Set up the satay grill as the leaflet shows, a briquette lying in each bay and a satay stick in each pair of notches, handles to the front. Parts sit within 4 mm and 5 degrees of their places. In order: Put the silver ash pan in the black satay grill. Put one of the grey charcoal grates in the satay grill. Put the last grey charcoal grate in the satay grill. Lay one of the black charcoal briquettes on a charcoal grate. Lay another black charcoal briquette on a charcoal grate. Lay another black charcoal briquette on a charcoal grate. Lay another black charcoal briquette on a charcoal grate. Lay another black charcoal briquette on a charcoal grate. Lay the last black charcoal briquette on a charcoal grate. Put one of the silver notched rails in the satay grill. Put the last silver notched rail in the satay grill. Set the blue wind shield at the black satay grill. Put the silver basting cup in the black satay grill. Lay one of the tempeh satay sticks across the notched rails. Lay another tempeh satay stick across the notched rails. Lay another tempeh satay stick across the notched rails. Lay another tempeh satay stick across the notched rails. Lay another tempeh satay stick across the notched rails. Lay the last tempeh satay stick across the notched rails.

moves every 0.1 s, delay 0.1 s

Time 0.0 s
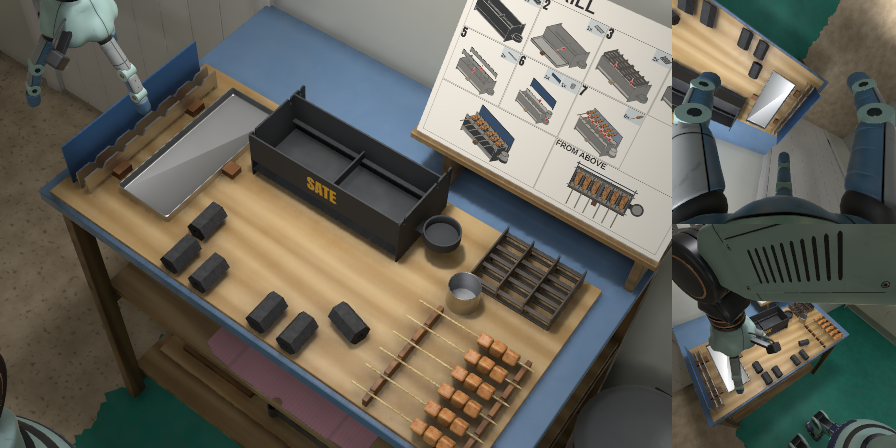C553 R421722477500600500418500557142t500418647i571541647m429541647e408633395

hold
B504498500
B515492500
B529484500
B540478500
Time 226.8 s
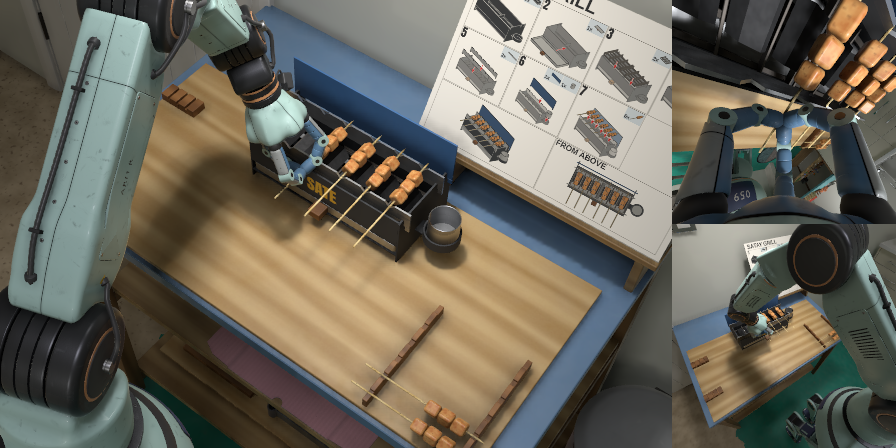C553 R487782487537591479572458444000t500491632i506503632m494503632e449661444

Rt500493500i508505500m492505500
Rt500494501m494504501
hold
hold
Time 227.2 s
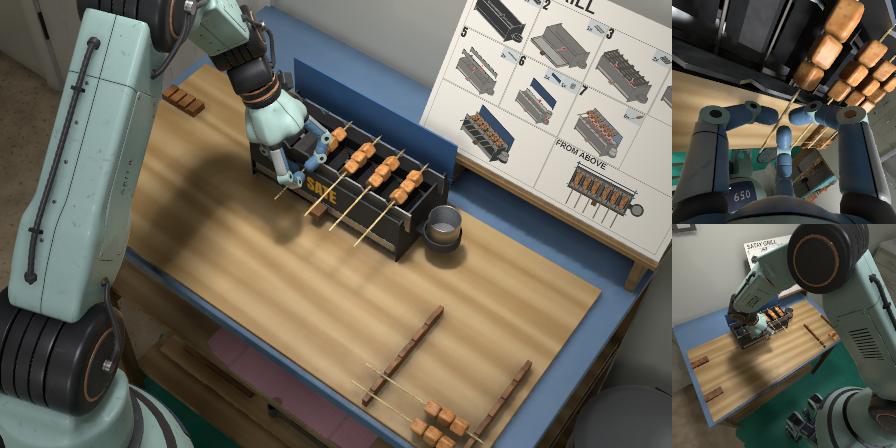C553 R487782487537591479572458444015t500484633i513508632m487508632e449661444

hold
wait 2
R500493500t500498499i502501500m497501500
R500486499
R503484493499504500500t500498500i502501500m498501500
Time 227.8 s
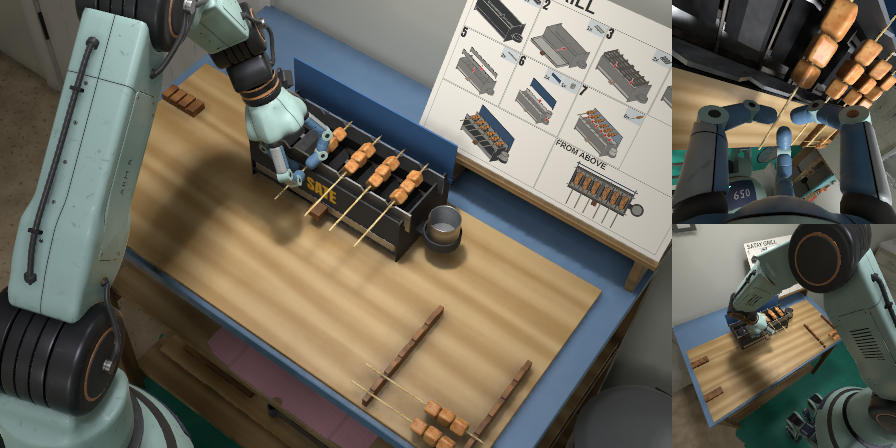C553 R487780487537591479572458444019t500482632i515508632m485508632e449660444

R507486486499508500500
R511488478500513501500
R514491471499517501500
R515493470499518500500
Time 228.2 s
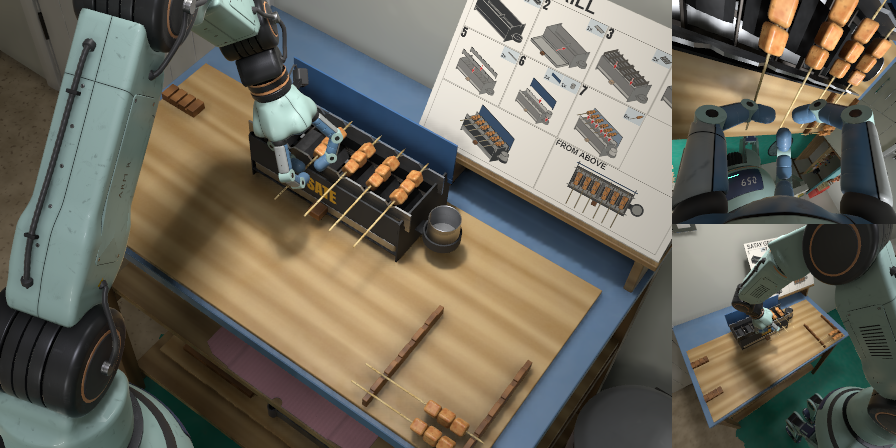C553 R490774479532591473563458434022t500481633i516509633m484509632e450656439

R515495469499518500500
R515496468499519501500
R515497469499518501500
R516498469499518500500
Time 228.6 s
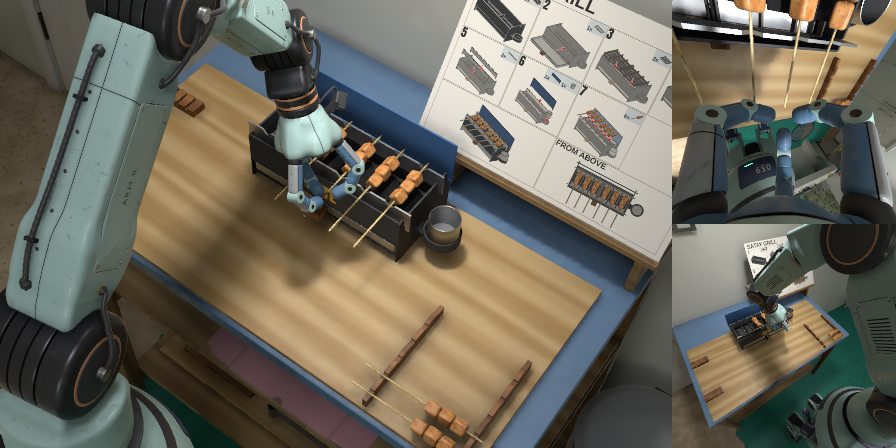C553 R496772465523591465542458420022t500481633i516509633m484509632e455653434

R515499469499518500500
R515501468500519501500
R515502468500519501500
R516503468499518500500
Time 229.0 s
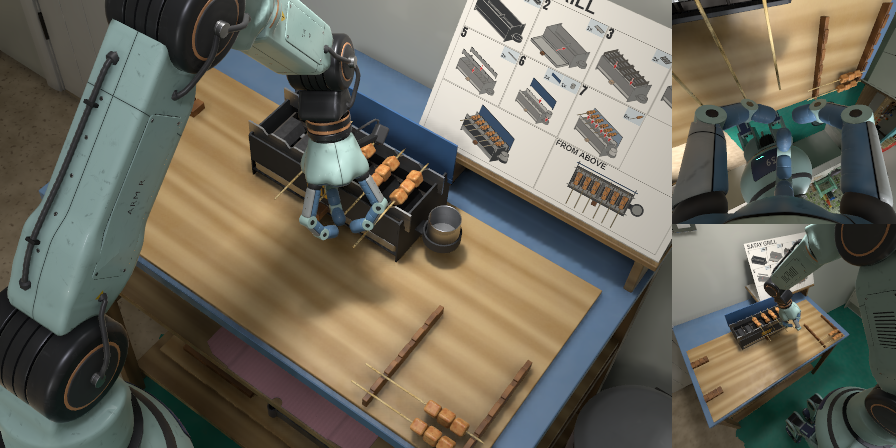C553 R503772451511591460519458411022t500481633i516509633m484509632e461652428

R516503469499518500500
R515504469500518501500
R515506468500518501500
R515508468499518500500
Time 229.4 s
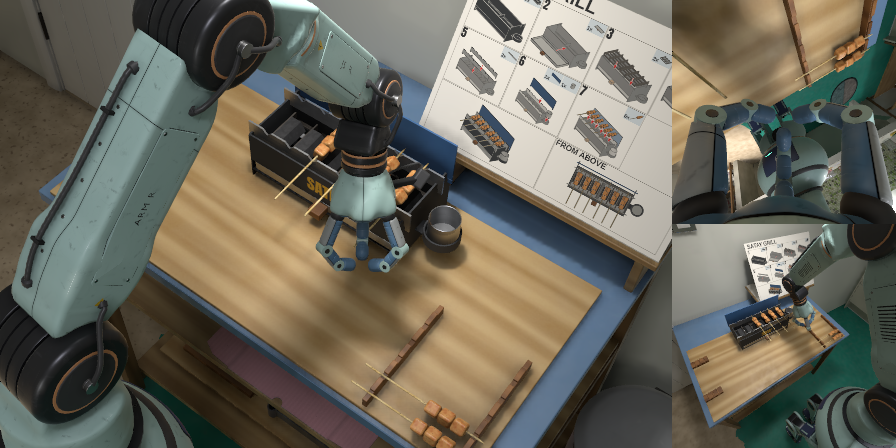C553 R509774436498591458494458409022t500481633i516509633m484509632e468652423

R515509469499518500500
R516511468500518501500
R516514468500518501500
R516519468500518500500
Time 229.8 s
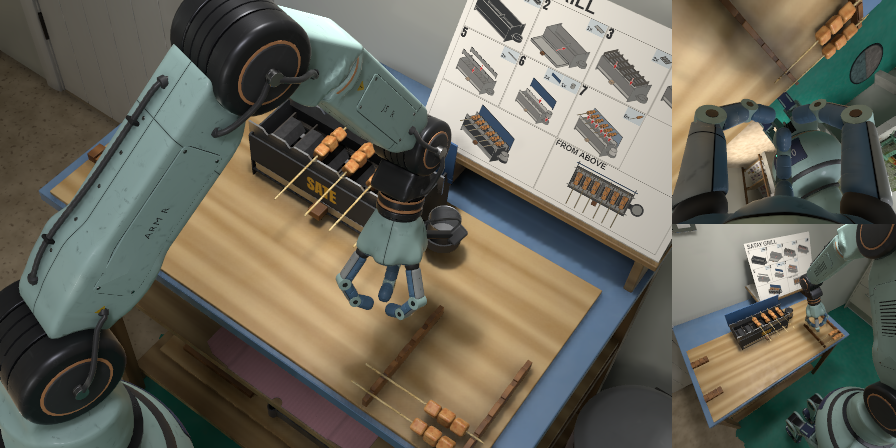C553 R516779422486591460470458415022t500481633i516509633m484509632e477655418

R514524470500517500500
R512530473500515500500
R511535478500512500500
R506531487500507500500
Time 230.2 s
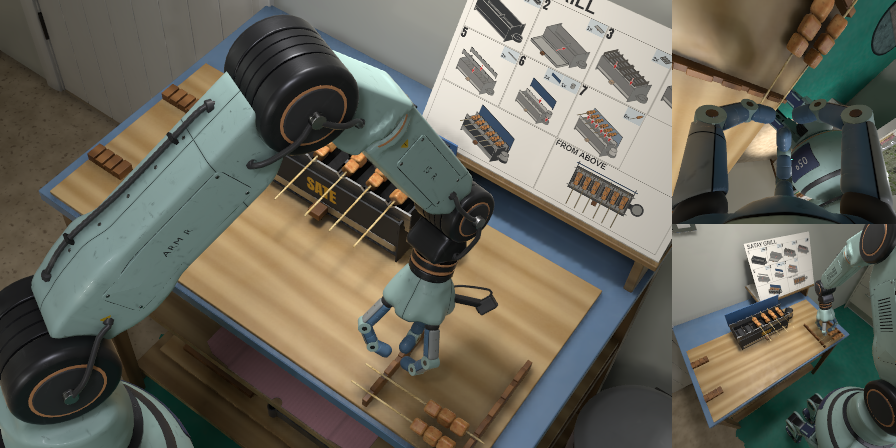C553 R521791410476590465450457425022t500481633i516509633m484509632e488662413

R502523494500503499500
R500512498
R500504500
hold
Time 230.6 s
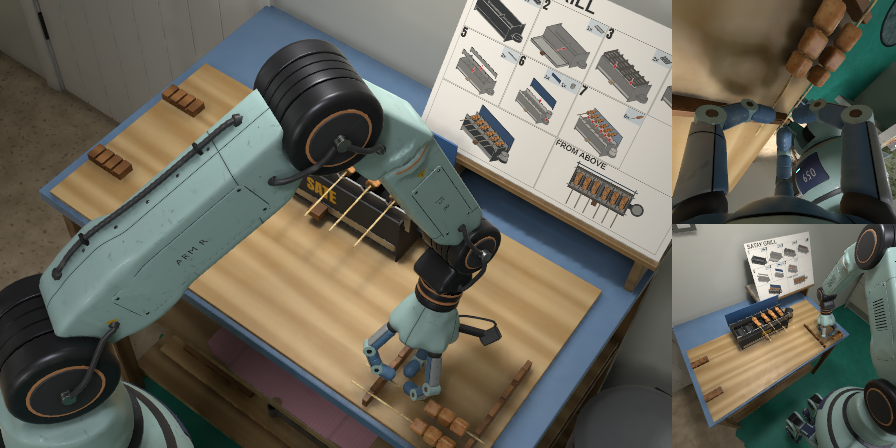C553 R522799407474591466446458427022t500481633i516509633m484509632e494669412

hold
R500499500
hold
hold
hold
